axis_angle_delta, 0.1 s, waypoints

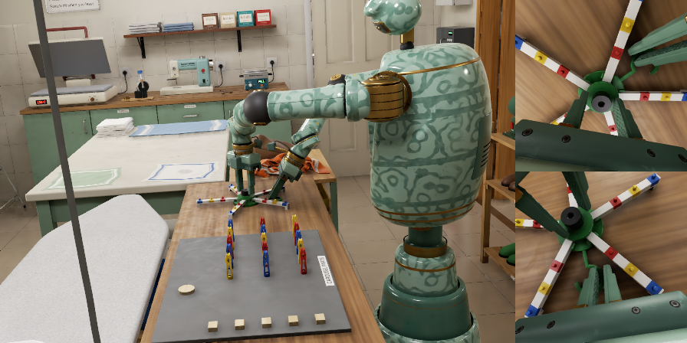R 482 40 17, 47 28 -84, 51 -86 0, 10. L 547 104 47, 1 1 -100, -95 31 0, 42. Base. Camera -384 1638 598, 48 -84 -27, -87 -48 -7

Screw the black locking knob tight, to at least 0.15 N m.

right position: 0.0 0.0 0.0; rotation: -0.05 0.52 0.86 0.8; gripper: 1.0
left position: 0.0 0.0 0.0; rotation: 0.03 0.15 -0.99 0.2
base: 0.0 0.0 0.0
